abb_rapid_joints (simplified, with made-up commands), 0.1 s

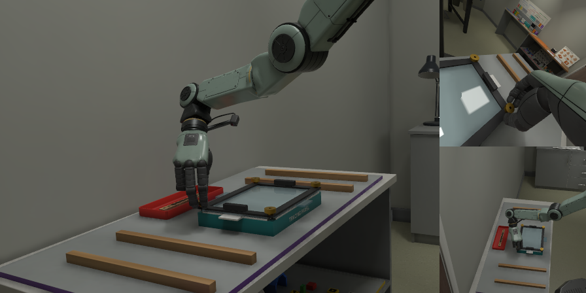R joints 33 43 36 30 -101 -126, 585 -217 78, 0 0 -100, -6 100 0, 23, tips 19 33 149, 30 76 150, 8 75 150, -14 48 80. Torso joints 747. Base. Camera 274 880 370, 23 -96 -15, -97 -22 -6
MoveAbsJ [33.0,42.7,36.0,29.7,-101.4,-126.5], v10, fine, tool0;
g_MoveTo 23.5;
Set_thumb [19.4,32.7,148.5];
Set_index [30.4,75.6,149.9];
Set_middle [8.3,75.0,150.0];
Set_ring [-13.9,48.1,79.7];
Set_torso [746.7];
Set_base [0.0,0.0,0.0];

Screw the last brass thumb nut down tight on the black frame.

MoveAbsJ [33.6,40.7,39.8,31.0,-101.1,-122.4], v200, fine, tool0;
g_MoveTo 21.5;
Set_thumb [20.0,36.2,148.0];
Set_index [30.4,75.2,149.8];
Set_middle [8.3,73.9,149.5];
Set_ring [-13.9,48.0,79.1];
